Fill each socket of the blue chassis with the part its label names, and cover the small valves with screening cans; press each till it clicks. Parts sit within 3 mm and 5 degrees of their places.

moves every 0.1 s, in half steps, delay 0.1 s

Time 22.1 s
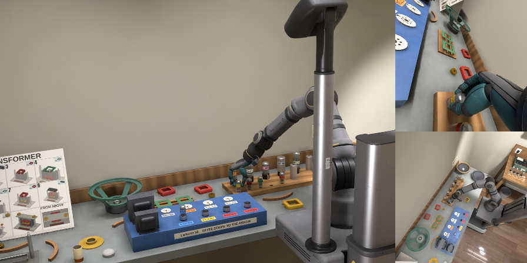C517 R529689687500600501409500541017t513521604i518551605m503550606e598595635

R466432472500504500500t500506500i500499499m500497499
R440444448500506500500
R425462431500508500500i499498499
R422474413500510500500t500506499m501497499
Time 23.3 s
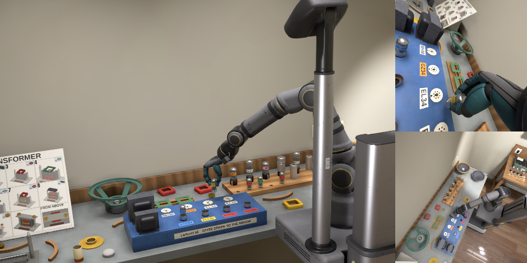C517 R502670644501600500416501555015t513522604i518550605m504550606e586583601

R468486384500508502500
R473498400500508502500
R478510423t501507499m500496498
R487520455i500496499
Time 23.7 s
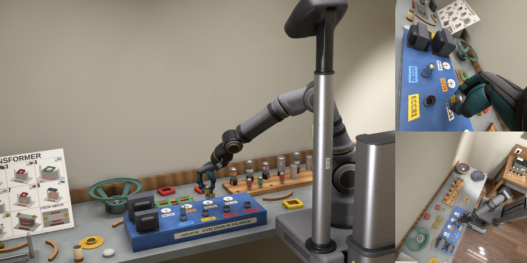C517 R497669625500600501419500559015t513522604i518550605m504550606e585583594

R495524480
R500520496498500500500
R502514502
hold
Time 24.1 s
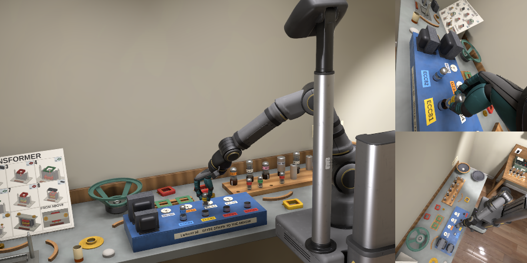C517 R495673620500600501420500559015t513522604i518550605m504549605e583584593

hold
hold
R500506504t500508498
R498514506
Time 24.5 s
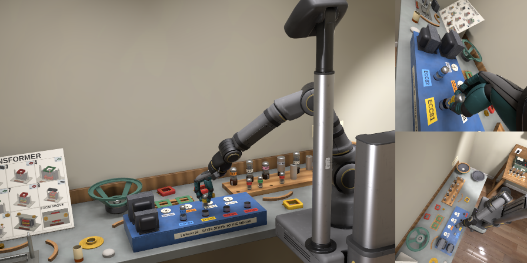C517 R495673620500600500420500559015t513522604i518550605m504549605e583584593

R498516506500500502500t500509498
R500514504
R502512502
R502514502
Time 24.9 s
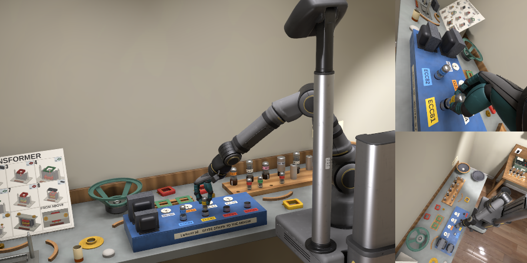C517 R495676621500600500419500559015t513522604i518550605m504549605e581585593

R502514502
R502514502
R502510502
hold
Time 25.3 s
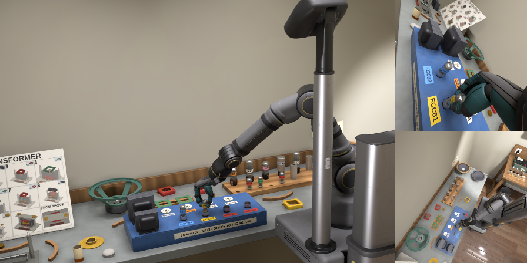C517 R495679621500600500420500559015t513522604i518550605m504549605e579586592

hold
hold
R500500500t500506499m500497499
R500502502t500502500i500499500m500499500
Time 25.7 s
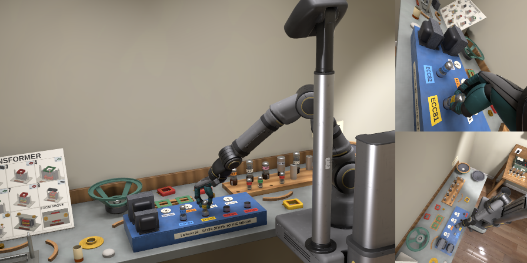C517 R495679621500600500420499559015t513522604i518550605m504549605e579586592

R502504502t500499500i500501500m500501500
R502502502t500499500i500502500m500501500
Rt500498500i500502500m500502500
R502496502t500498500i500503500m500503500
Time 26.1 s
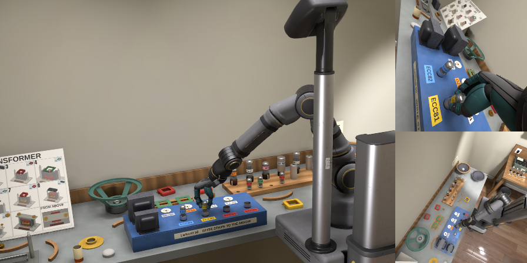C517 R495680621500600500419499559018t513520605i518552605m503551606e579586592

R502476502t500495500i500507500m500508500
R500456502t500496500i500508500m500509500
R496448506t500499500
R491456513
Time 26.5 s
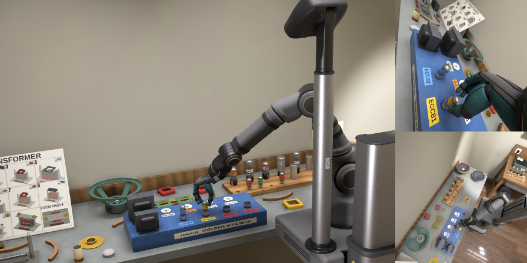C517 R495675621499600500419499559029t513517605i518559605m503559606e581585593

R483476517
R481492519
R485508515
R493518509
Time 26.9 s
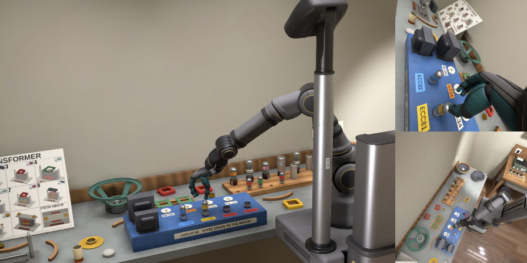C517 R492672624500600500420500559030t513518605i518560606m503561606e581585595

R498524504
R502528502
R504536502
R502542502
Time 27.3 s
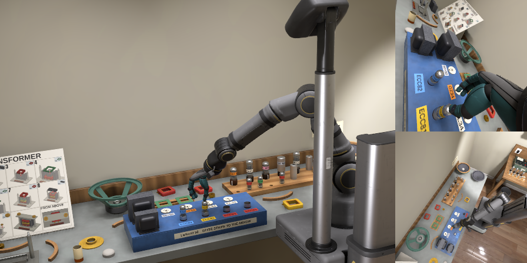C517 R491673624499600500419499559029t512519604i518560606m503561606e579586595

R502542504500502498500
hold
Rt502498502
hold
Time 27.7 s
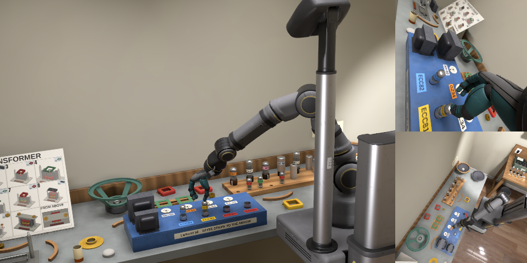C517 R491674623500600498419501559028t511520603i518560606m503561606e579586595

Rt503497503
R500536506t503493503i499504500m500503500
R500518506t503487503i499507500m500507500
R503496508t503486502
R511480519t503484502i500504500
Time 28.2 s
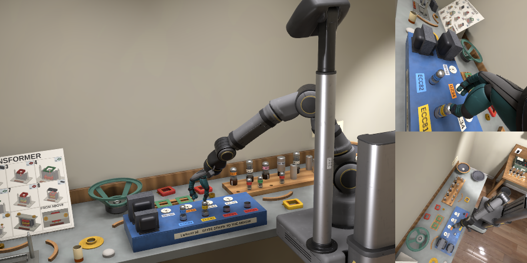C517 R491673624501600498420502560033t513519604i517565606m503565606e579586596

R527470534504498502500t502485500m500501499
R549470565t499498499
R567486591502496502500t498504499
R578500607500494502500t498506499
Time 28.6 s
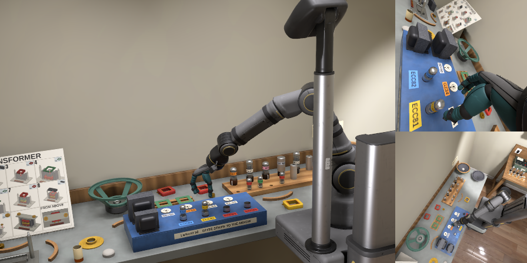C517 R495670629500600500419501559050t515505605i517567606m503567605e584584597

R582506610500494500500
R582508610500494500500
R582510610500494500500
R582510612500492500500
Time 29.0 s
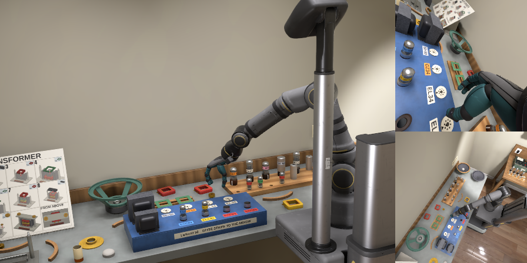C517 R511671650500600500417500556044t513511604i518568606m503567605e591582604

R582508612500492500500
R582508612500492500500
R584510612502494500500
R584510612502494500500
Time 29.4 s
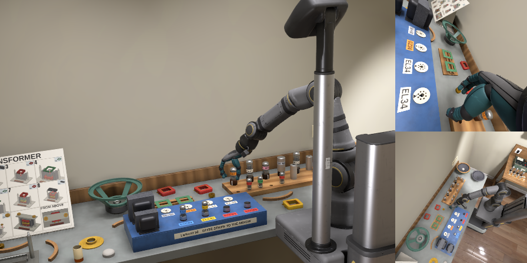C517 R525672670500600499415500552044t513511604i518568606m503567605e595583613

R582514608500494500500
R571522593500494500500
R556530574
R535532546
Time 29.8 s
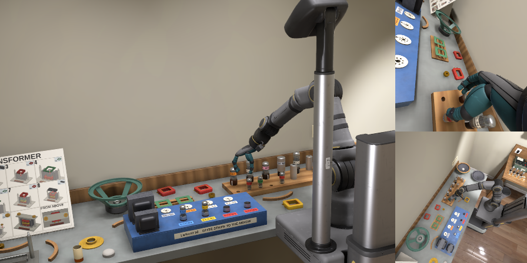C517 R538675688500600499413500549044t513511604i518568606m503567605e598587623

R518530523
R506522506
R500514500
hold
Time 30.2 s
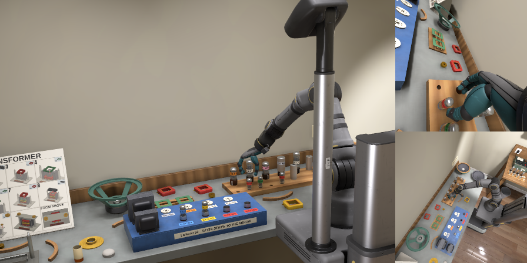C517 R541680692500600500413500549044t513511604i518568606m503567605e599589626

R500502500
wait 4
R500500500
hold
hold
R500520500t500505500i500495500m500495500
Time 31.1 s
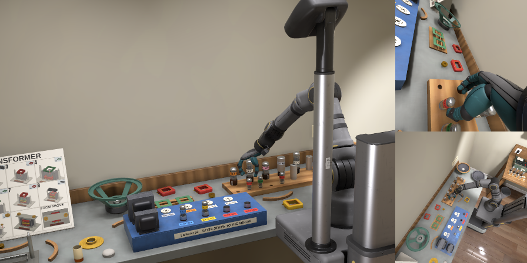C517 R541681692500600500413500549044t513511604i518568606m503567605e599589627

R500540500
R500550500i500495500
R500544500t500504500i500494500m500496500
R500528500t500504500i500494500m500496500
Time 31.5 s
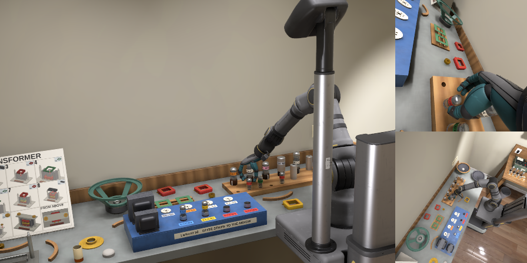C517 R541687691500600500413500549035t513515604i517562606m503563605e599591630

R502514500t500504500i500494500m500496500
Rt500504500i500494500m500496500e496502498
Rt500504500i500494500m500496500
Rt499504500i500494499m500496500
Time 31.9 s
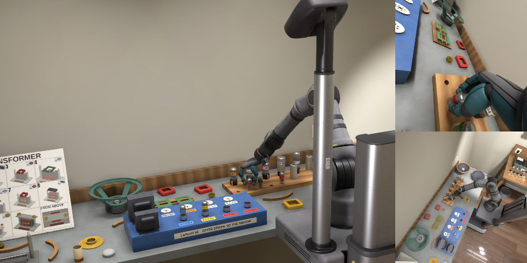C517 R541690691500600500413500549023t513520604i517554606m503557605e599592632

Rt499504500i500494499m500496500
Rt500504500i500494500m500496500
R500496502t500502500i500497500m500496500
R500480500t500499500i500501500m500495500
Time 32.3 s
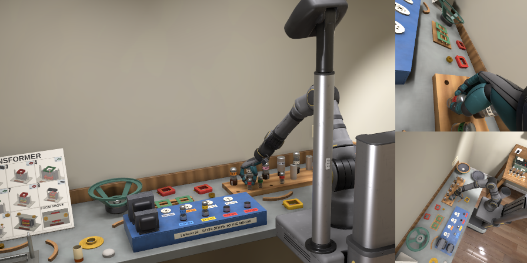C517 R541690691500600500413500549016t512523605i518549606m503553605e599592632

R498460494t500504499i500497499m500500499
R482448471500502500500t501509498i500495498m500500499
R464450446500506500500
R446458420500510500500t501507499i500496499
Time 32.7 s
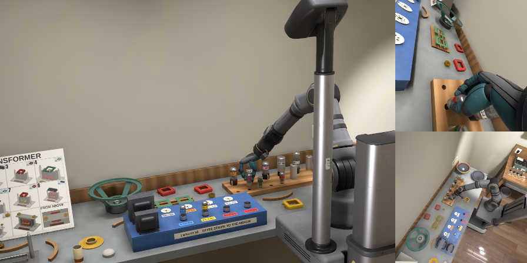C517 R538682687500600500414500550014t513524604i518548605m503553605e597588625

R435466402500514500500m500498499
R430470395500516500500i499496499m500497499
R430472393500516500500t500507498i499495498
R434472392498516500500t500508498
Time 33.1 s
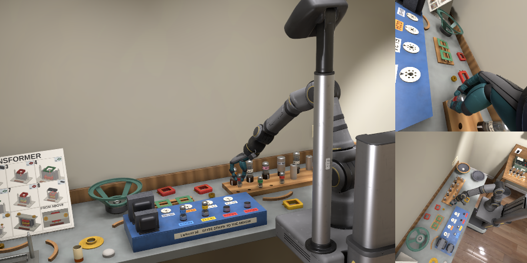C517 R526677669501600500418500558013t513524605i518548605m503553605e593584611

R438472390498518500500t500509498i500494498m500496499
R443472384498518500500
R453472379500518500500
R467472376500516502500
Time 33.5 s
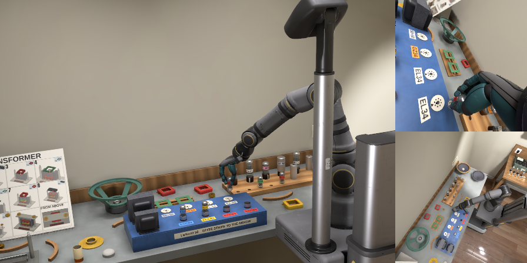C517 R516672649501600500425501566012t512525605i518546605m503553605e593582599

R481474377500516502500
R492488394500512502500
R500506416500510500500
R502520450
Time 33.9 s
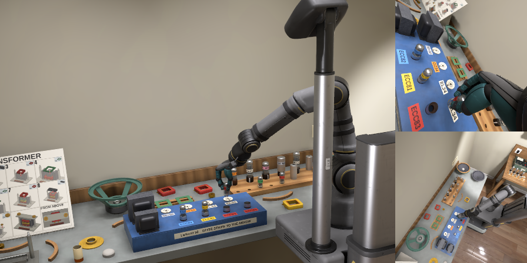C517 R514669630500600500430500572012t512525605i518546605m503553605e598580596

R502524476
R502520494
R502514502
R502508504
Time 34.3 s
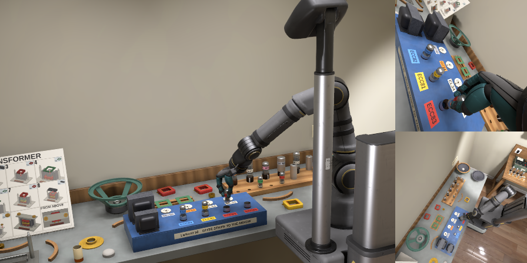C517 R514673626500600500431500572012t512525605i518546605m503553605e597581595

hold
hold
hold
R496506498504500498500
R492512495508500495500
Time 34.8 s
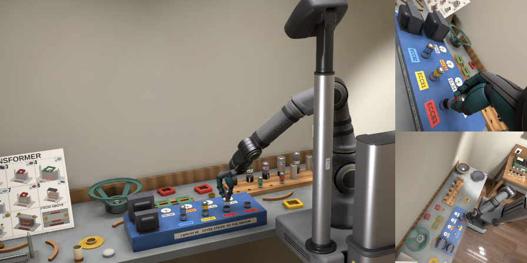C517 R514674627500600500431500573012t512525605i518546605m503553605e596581595

R494514494508500495500
R498512498
R500512500502500500500
R500512500
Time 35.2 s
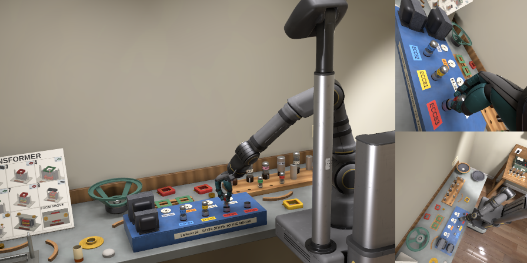C517 R513677626503600504431499573012t512525605i518546605m503553605e593581594

R500514502
R502514502
R502510502t501508498i499497499m501495498
hold
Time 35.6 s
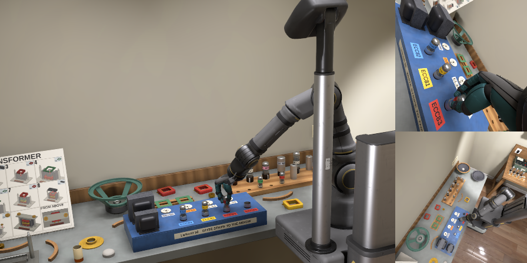C517 R513679626503600504431499573012t512525605i518546605m503553605e591582594

hold
R502500502
hold
Rt501506499i500497500m500497499
R502502502t500502500i500499500m500499500
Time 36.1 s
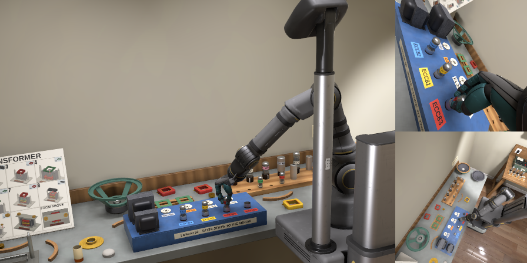C517 R513679626502600504431499573012t512525605i517546605m504553605e591582594

R500504502t500499500i500501500m500501500
Rt500499500m500501500
Rt500498500i500503500m500502500
Rt500497500i500503500m500503500
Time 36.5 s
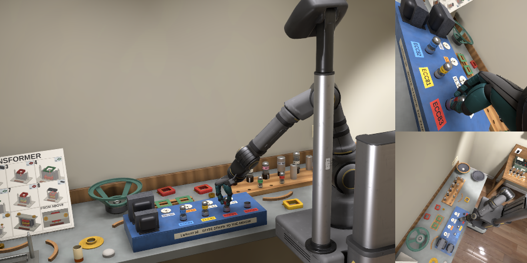C517 R513680626502600504431499573014t512524605i517547605m503554605e590582594

R502496502t500494500i500508500m500506500
R502476502496500502500i500511500m500506500
R502456504494500504500i500510500m500504500
R499448510492500505500
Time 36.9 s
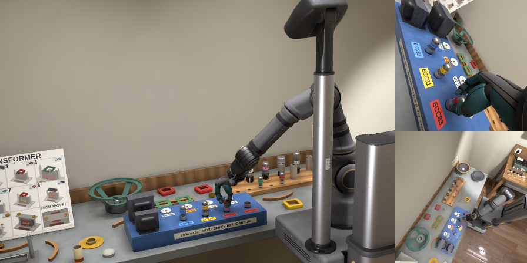C517 R513678626502600503431499573027t512519605i517556605m503560605e593581595

R495456518494500504500
R490474527
R488492529
R492508523
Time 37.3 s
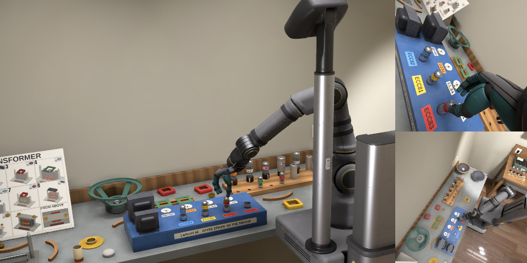C517 R512671629499600500431500573030t512518605i517560605m503561605e595581596

R497518512
R500524504
R502528502
R502532502
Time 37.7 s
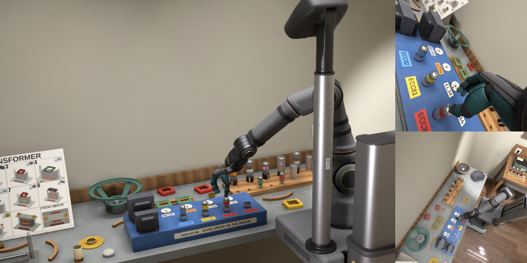C517 R511673631499600500431499572030t513518605i517560605m503561605e593581596

R502538504t501500500
R502540506
Rt503498501
hold
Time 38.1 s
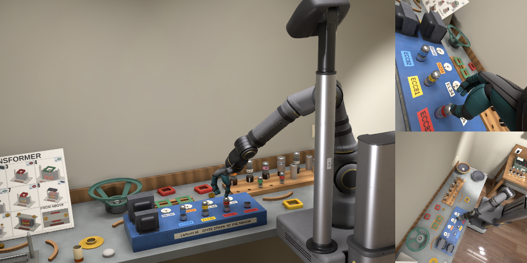C517 R511674630499600499431500572028t511520603i517560605m503561605e592581596

Rt504496503
hold
R499532508t504491504i500505500m500504500
R501514508t505487503i500507500m500507500
R501494510t505485503
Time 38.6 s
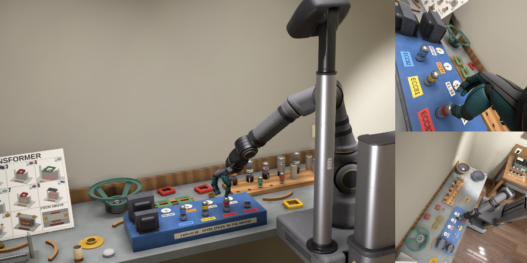C517 R511674630499600497432501573031t511520603i517563605m503563605e592581596

R502480524t505483502
R505468544t503484501
R514470577t498500500
R520484607t497506499
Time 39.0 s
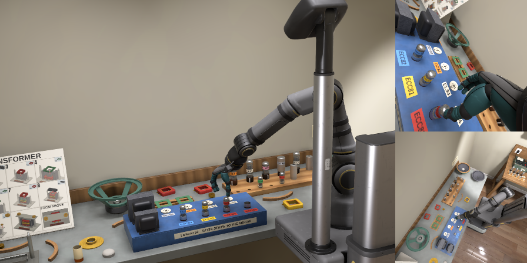C517 R511670635500600500431500573051t516504605i518567605m503568605e594581597

R529498622
R537504626
R553506622
R565506616
